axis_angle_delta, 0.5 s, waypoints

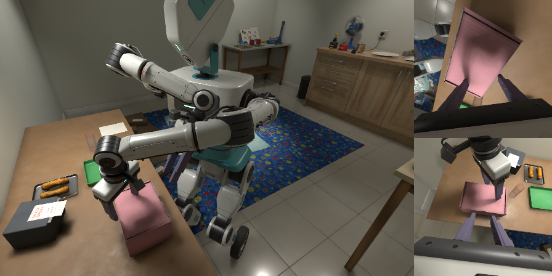R 386 58 162, 44 -24 -87, -49 -87 0, 45. L 504 -43 81, -13 -24 -96, 98 9 -16, 87. Base. Camera 776 415 622, -73 -42 -53, -50 86 1

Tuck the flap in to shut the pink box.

right position: 0.1 0.1 -0.1; rotation: -0.78 0.55 0.31 0.1
left position: 0.5 0.2 2.5; rotation: -0.85 0.51 0.14 3.1; gripper: 8.7
base: 0.0 0.0 0.0
